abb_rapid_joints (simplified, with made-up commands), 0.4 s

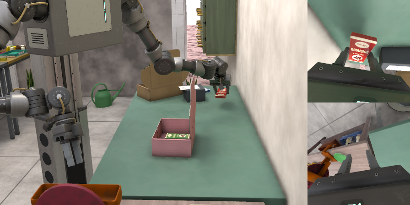R joints -1 48 -55 133 11 -88 31, 315 -285 132, 39 -14 -91, -34 89 -29, 44. L joints 4 30 39 61 30 -67 39, 250 821 79, -18 54 -82, -94 -33 0, 56. Torso joints 890. Base. Camera 1191 -956 654, -60 74 -30, 79 62 -4
T_ROB_R: MoveAbsJ [-1.4,47.9,-54.9,133.0,11.3,-88.3,30.6], v10, fine, tool0;
T_ROB_R: g_MoveTo 43.6;
T_ROB_L: MoveAbsJ [4.0,29.7,38.7,60.8,30.1,-66.5,38.6], v10, fine, tool0;
T_ROB_L: g_MoveTo 55.7;
Set_torso [890.2];
Set_base [0.0,0.0,0.0];

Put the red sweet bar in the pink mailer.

T_ROB_R: MoveAbsJ [-1.6,47.9,-54.8,133.1,11.6,-88.2,30.2], v10, fine, tool0;
T_ROB_L: MoveAbsJ [-13.8,30.6,20.0,87.4,45.0,-76.4,37.9], v300, fine, tool0;
T_ROB_L: g_MoveTo 52.8;
